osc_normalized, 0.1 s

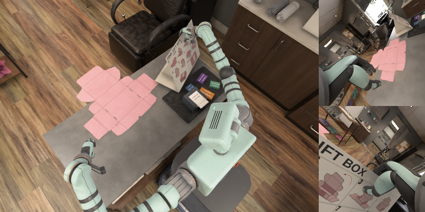R 681 -445 262, 20 1 -98, 98 -1 20, 25, tips 12 21 105, 18 58 105, 3 60 105. L 421 416 343, 14 -10 -98, -80 57 -17, 24, tips 12 -21 105, 18 -57 105, 4 -57 105. Base. Camera 66 400 1252, 31 -34 -89, -68 -73 4

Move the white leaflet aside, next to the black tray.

[0.039, 0.004, -0.021, 0.000, 0.000, 0.000, 0.24, 0.000, 0.000, 0.000, 0.000, 0.007, 0.000, 0.000, 0.000, 0.000, 0.000, 0.000, 0.000, 0.000, 0.000, 0.000, 0.41, 0.000, 0.000, 0.000, 0.000, 0.000, 0.000, 0.000, 0.000, 0.000, 0.000, 0.000, 0.000]
